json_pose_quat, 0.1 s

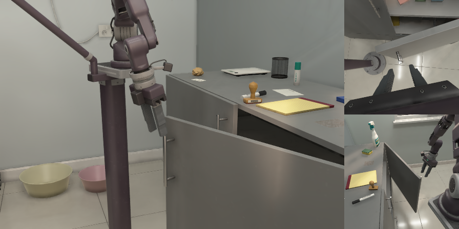R 457 -114 840, 1 26 -97, 100 -1 0, 45. Camera 1317 -717 1168, -77 59 -26, 61 79 -1
{"arm": {"position": [0.457, -0.114, 0.840], "rotation": [0.091, -0.705, -0.697, -0.095], "gripper": 0.045}}

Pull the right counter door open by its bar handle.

{"arm": {"position": [0.457, -0.113, 0.836], "rotation": [0.091, -0.706, -0.696, -0.095]}}
